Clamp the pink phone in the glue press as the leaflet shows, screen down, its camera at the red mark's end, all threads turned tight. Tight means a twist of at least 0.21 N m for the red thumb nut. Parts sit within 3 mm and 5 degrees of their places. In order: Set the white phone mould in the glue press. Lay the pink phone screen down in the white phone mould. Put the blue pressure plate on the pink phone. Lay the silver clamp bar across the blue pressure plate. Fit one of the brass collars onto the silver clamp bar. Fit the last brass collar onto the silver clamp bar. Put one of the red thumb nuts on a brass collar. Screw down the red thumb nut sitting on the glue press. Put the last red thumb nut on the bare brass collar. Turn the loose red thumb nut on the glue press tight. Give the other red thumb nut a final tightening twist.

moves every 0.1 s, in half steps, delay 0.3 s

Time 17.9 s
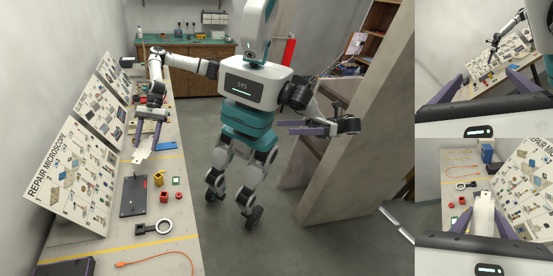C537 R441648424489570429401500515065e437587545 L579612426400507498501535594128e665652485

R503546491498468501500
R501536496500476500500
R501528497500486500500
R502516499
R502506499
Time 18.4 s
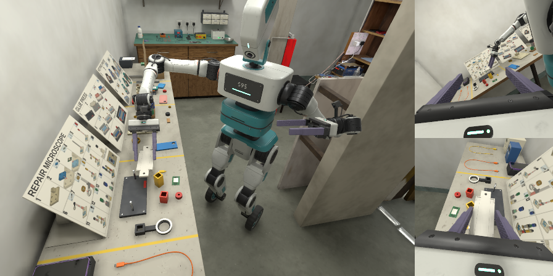C537 R441661421512569429401501483065e436596543 L579612426400507498501535594128e665652485

hold
R500500500
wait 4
R494500481
R486502456
R478504432
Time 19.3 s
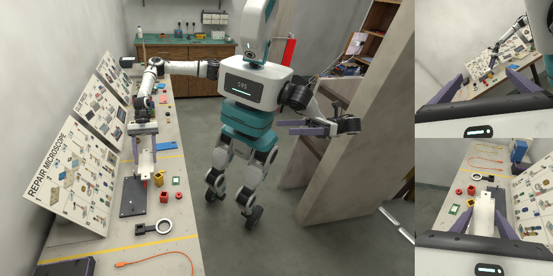C537 R441664421515569430402500479065e436600541 L579612426400507498501535594128e665652485

R472504414499500503500
R470504409
R472504414498500501500
R481510443
R492516475
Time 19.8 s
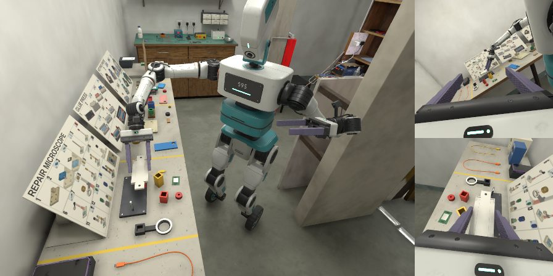C537 R437665407516570430402501479065e438603527 L579612426400507498501535594128e665652485

R496514493
R497510499
R498506501
R500502500
hold
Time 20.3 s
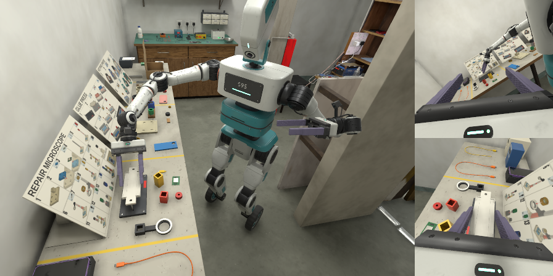C537 R433668394516569429402500479065e444609513 L579612426400507498501535594128e665652485

hold
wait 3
R498508501
R498520501
R500532500
R500540500
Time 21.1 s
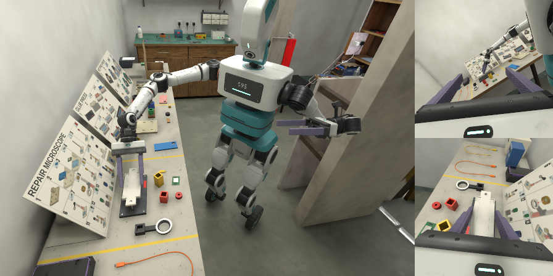C537 R433669394515569429402500479065e444609512 L579612426400507498501535594128e665652485

R500538500
R500532500
R500522500
R500514500
R500506500
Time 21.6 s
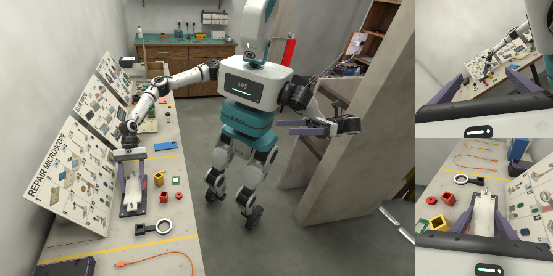C537 R433679394516569429402500479065e445614511 L579612426400507498501535594128e665652485

hold
hold
R501502502500500500516
hold
hold
R500502500
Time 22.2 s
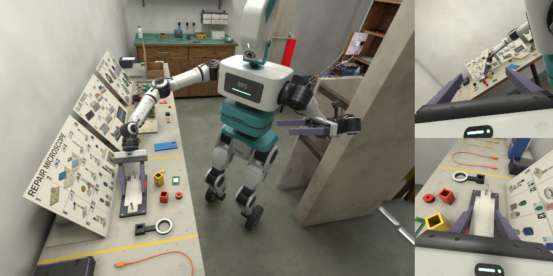C537 R433681394515569429402500479065e446616511 L579612426400507498501535594128e665652485

hold
hold
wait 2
R500484500
R500464500
R501436504500510500500e482442516
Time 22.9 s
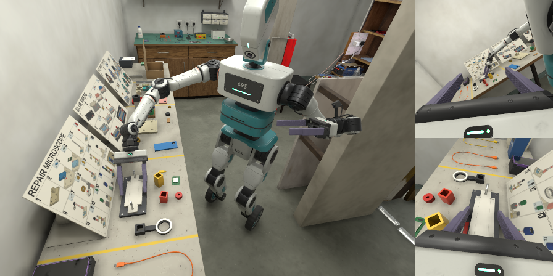C537 R433681394515569429402500479081e446616511 L579612426400507498501535594128e665652485

R507414508500520500500e477414526
R508398510500526500500e484404528
R511396513500530500500e494398525
R511396515502532499500e507390521
R511394515501534497500e519390513
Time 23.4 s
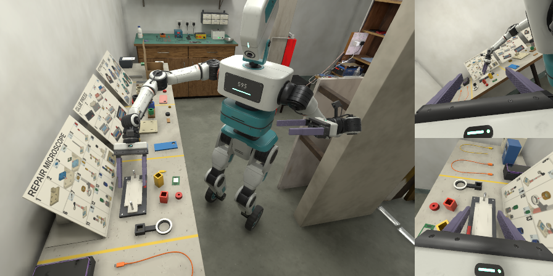C537 R433668395509569428401500487081e443604515 L579612426400507498501535594128e665651485

R514398517501536497500e528396510
R518400522501536497500
R526404527502536499500
R532410534500538500490
R544428544500538500500
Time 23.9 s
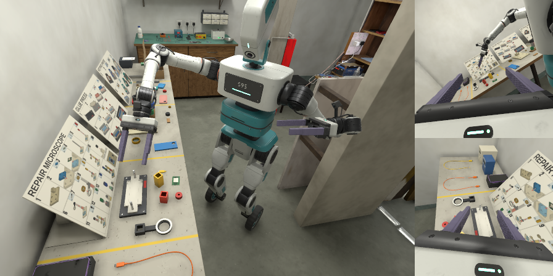C537 R437639399487569429402500518081e445575520 L579612426400507498501535594128e665652485

R553450552501538497500
R552490550501538497500e544448492
R547528546502538499500e544462475
R536562539502536499500e538484456
R530582532501536497500e529504440
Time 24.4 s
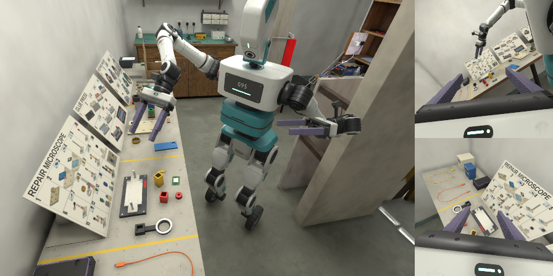C537 R447617410463569437414500551081e456554524 L579612426400507498501535594128e665652485

R521596527501536497500e510534427
R518602523500536500500e506548422
R517594520500532500500e516544427
R514578518500526500500e520536439
R511556513500518500500
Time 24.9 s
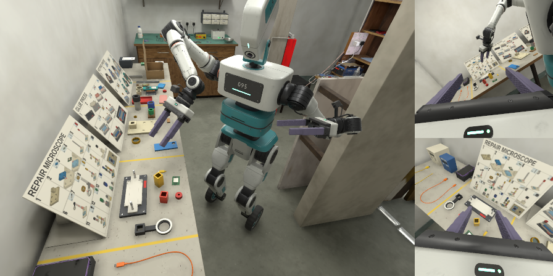C537 R456634421444569454437500577071e464552511 L580612426400507498501535594128e665652485

R504534507500510500500
R501516504
hold
hold
hold
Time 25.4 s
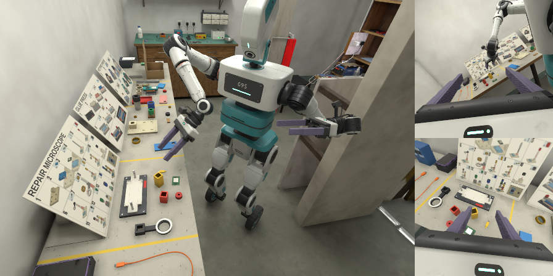C537 R459653425435569467455500589071e468562497 L579612426400507498501535594128e665652485

B500500497
B500500491
B500500481
R500500500500502500500 B500500471
R499500503 L498500501 B500500461
B500500453
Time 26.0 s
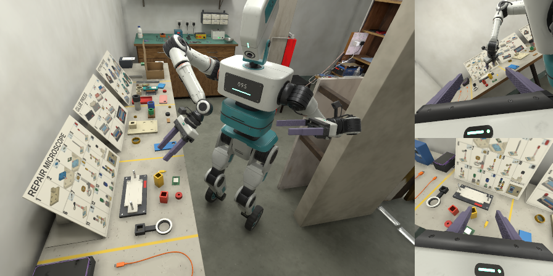C537 R458653426435569468456500590071e468562498 L578612426400507499502535594128e665652484

B500500445
B500500438
B500500432
L498500501 B500500428
B500500425
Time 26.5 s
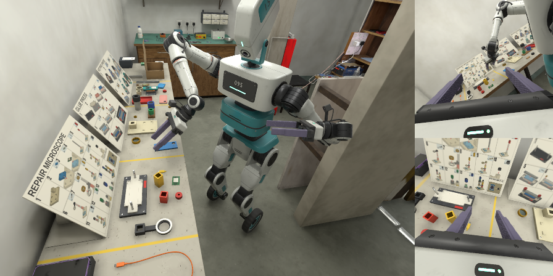C537 R445653445431569480472500596071e466562514 L563612426401507515517535592128e658652469

R501500502 B500500423
B500500423
B500500423
L500500500500500500500 B500500425
B500500429
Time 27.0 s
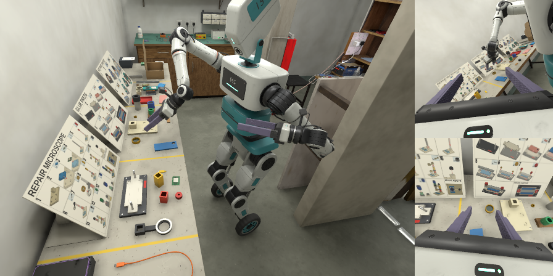C537 R430653483428569500500500600071e469562543 L538612431410507543542535584128e641652445

B500500433
L501500497 B500500439
B500500446
R499500498 B500500453
B500500462
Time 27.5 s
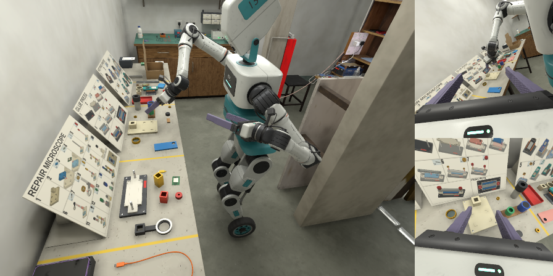C537 R426653524431569520528500596071e480562570 L514612443426507566564535568128e618652428

B500500472
R499500498 L502500499 B500500481
B500500491
R499500498
hold
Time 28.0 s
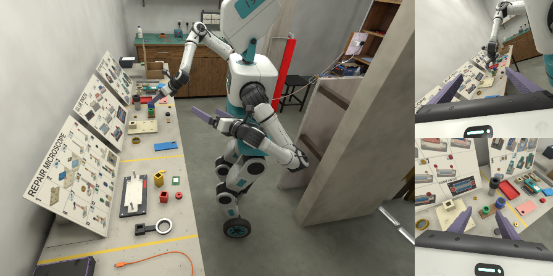C537 R429653547435569531544500590071e490562584 L503612453438507578575535557128e602652421

hold
hold
R491496511500506500500
R479488526500512500500
R465480547500520500500e495514523
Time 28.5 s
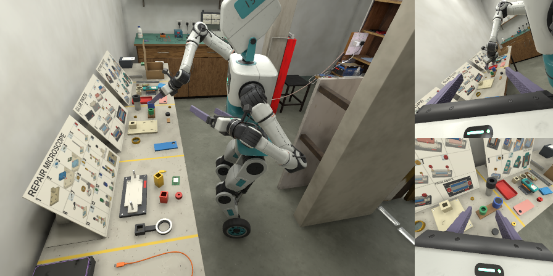C537 R429653549435569533545500589071e491562585 L502612454439507579576535556128e600652421

R454476566500528500500e491524530
R455482580500534500500
R462494588500536500500e490530527
R472506595501536502500e488540533
R484518598501536502500e492538532
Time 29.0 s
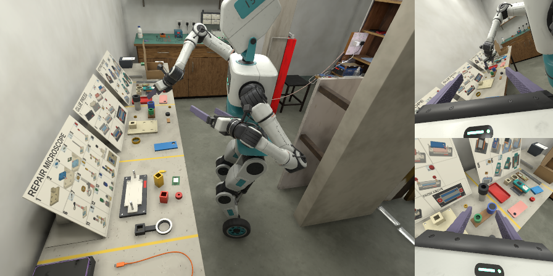C537 R422649559441569542558500581071e490565589 L502612454439507579576535556128e600652421

R493528599501534502500e493544536
R502536596500534500500e495544535
R512544593500536500500e496538527
R522550585501536502500e496544527
R533558575501534502500e495558531
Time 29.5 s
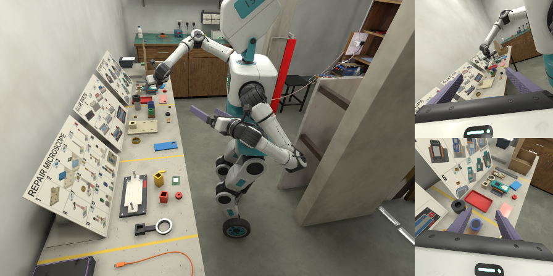C537 R415652585459569559582500557071e487575598 L502612454439507579576535556128e600652421

R541564569500534500500e498552526
R540562558500530500500
R532554546502524499500
R518542530
R505528515500504500500
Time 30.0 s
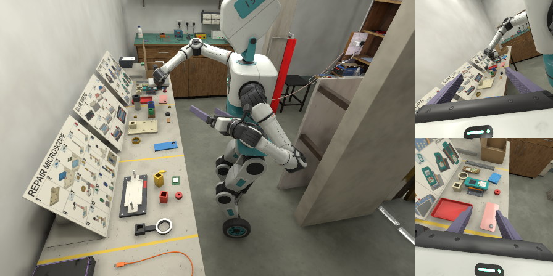C537 R422667608481570569597500526071e487589606 L502612454439507579576535556128e600652421

R500512506
hold
hold
hold
hold
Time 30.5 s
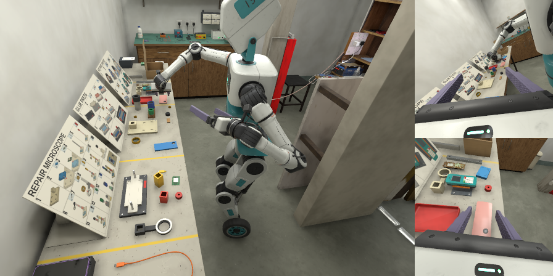C537 R426677616490569571599500514071e486595607 L502612454439507579576535556128e600652421

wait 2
R501512502
R501522504
R501526504e501520504
R499524504e502526508
R499520504e502522506
R499512503
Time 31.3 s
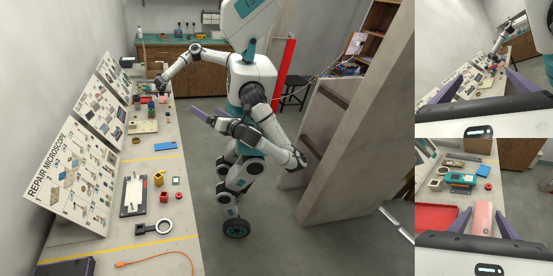C537 R426680617490569571599500514071e486596607 L502612454439507579576535556128e600652421

R501506502
R500502500
hold
hold
hold
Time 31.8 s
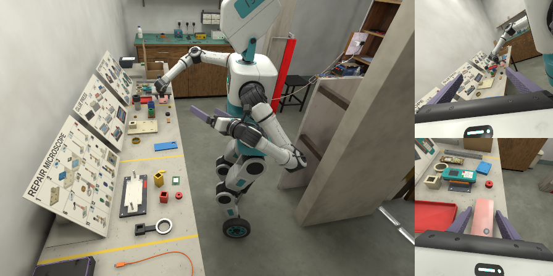C537 R426684617490569571599500514071e486601608 L502612454439507579576535556128e601651421

R500500500500500500460
R500500500500500500460
R500500500500500500460
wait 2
R500500500500500500460
R500500500500500500490
R500500500500500500490
R500492500500500500490
R500478500
R499460485498494501500
R500444462500482500500
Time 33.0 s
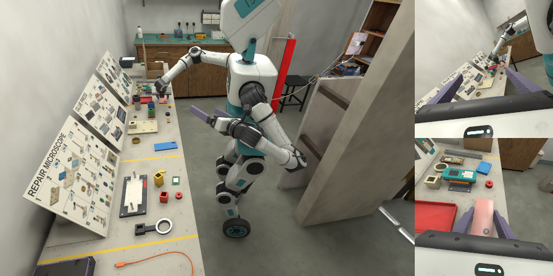C537 R426684617490569571599500514057e486601608 L502612454439507579576535556128e601651421

R502442441502474499500
R503452425500468500500
R502460415500464500500
R500464411500464500500
R502466409499464498500e497470478
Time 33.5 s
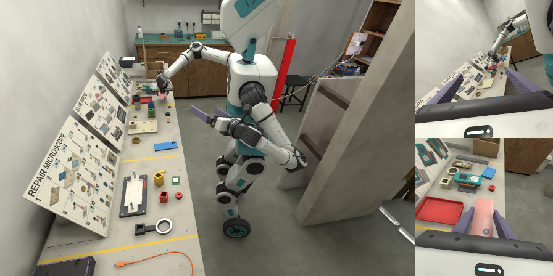C537 R426673610481569569596500527057e488593610 L502612454439507579576535556128e601651421

R502466409500464500500e495470472
R504468408500464500500
R504468408500464500500
R503472406500464500500
R503474406500464500500
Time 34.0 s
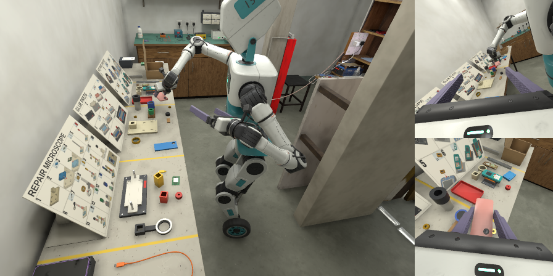C537 R427663585458569558581500558057e488584606 L502612454439507579576534556128e600652420

R502476411500466500500e496480470
R504482421500470500500e498482473
R503488440500476500500
R502492461500484500500
R502496480499492498500
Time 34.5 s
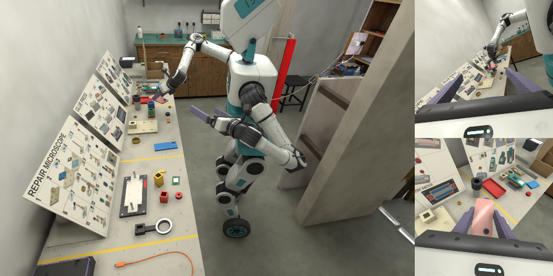C537 R428655559440569541557500582057e486579598 L502612454439507579576535556128e600651421

hold
R499500498
hold
hold
B500500502
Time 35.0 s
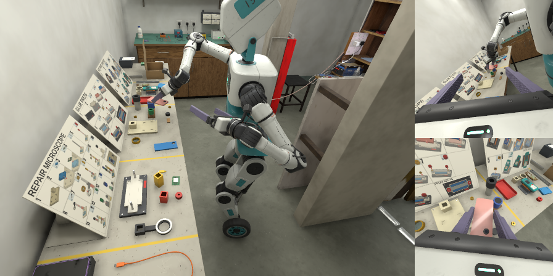C537 R429653549436570533545500589057e486577596 L502612454439507579576535556128e600652421

B500500509
B500500519
B500500530
B500500539
R501500497 L502500499 B500500547
B500500554
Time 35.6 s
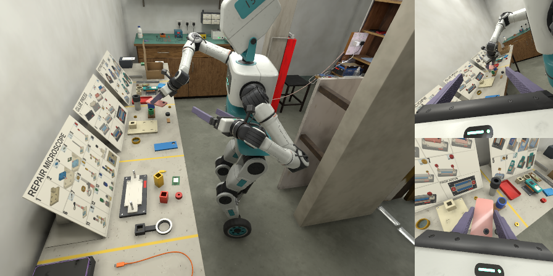C537 R428653544435570530541500591057e484578593 L504612451436507576573535559128e603652422

R499498498 B500500561
R499498498 B500500567
B500500572
R502498499501498502500 L501500497 B500500575
B500500577
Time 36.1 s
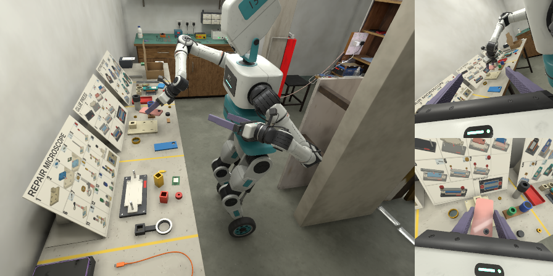C537 R425653518431570518525500597057e471578575 L518612441423507563561535571128e621652430

R500500500 B500500577
B500500577
B500500575
B500500572
B500500567
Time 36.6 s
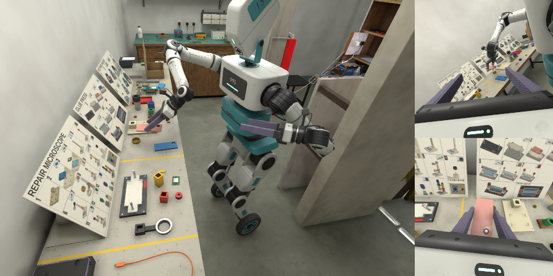C537 R433653472428569494492499600057e459578544 L545612428407507535536535587128e644652449

B500500562
L498500501 B500500556
B500500548
B500500539
B500500530
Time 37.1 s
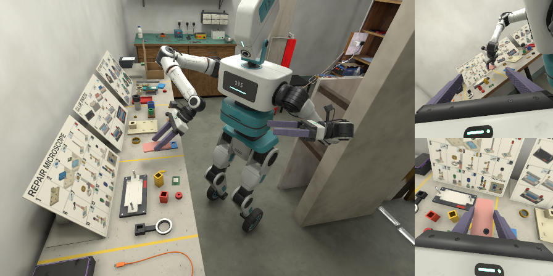C537 R450653438432569476466499594057e455578513 L569612425401507510512535593128e660652472

R499498503 L498500501 B500500521
R499498503499500498500 B500500511
R498500501
R498500501
hold
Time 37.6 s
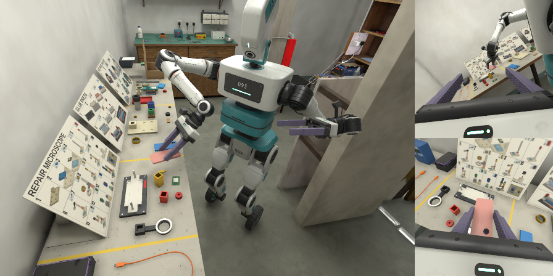C537 R460653424436569467455500589057e457578498 L580612426400507498500535594128e665652485

hold
hold
R496494495500494500500
R492488490500488500500
R484480484500480500500
R479474475500470500500
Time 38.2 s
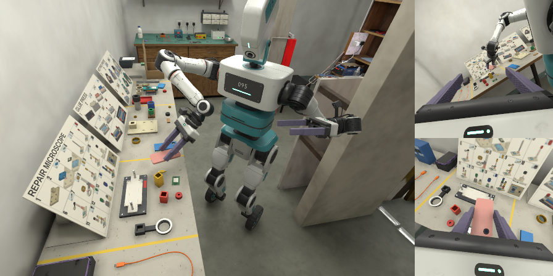C537 R460653424436570467455500589057e457578498 L580612426400507498500535594128e665652486

R474472471500466500500
R471476469498464501500
R470484468498464501500
R470492468500464500500
R468498466500464500500e481508538
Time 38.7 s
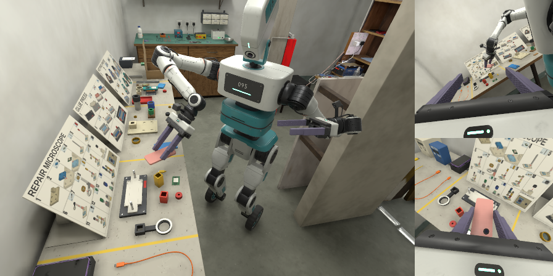C537 R455648418445570454436500577057e451575507 L580612426400507498500535594128e665652486

R468504466500464500500e483510533
R468510466500464500500e485514526
R468514466500464500500
R469518468498464501500
R472520471498464501500
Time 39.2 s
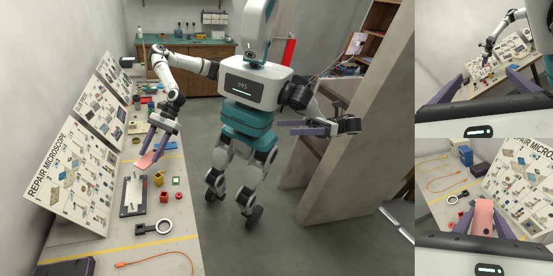C537 R447646409464570438413500550057e445578518 L580612426400507498500535594128e665652485

R475524475500464500500
R477528474500464500500
R477532476498462501500
R480538479499462503500
R481548481499464503500
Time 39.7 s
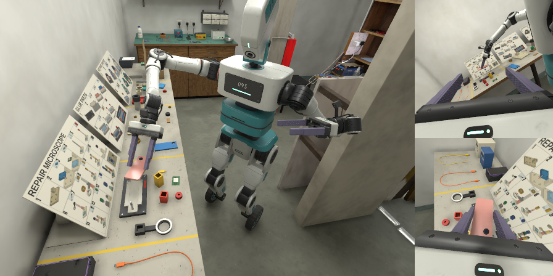C537 R439651400488570430402500517057e442584520 L580612426400507498500535594128e665652485

R486558482499466503500
R492568490498478501500
R497572497
R498554501499498503500
R500532500
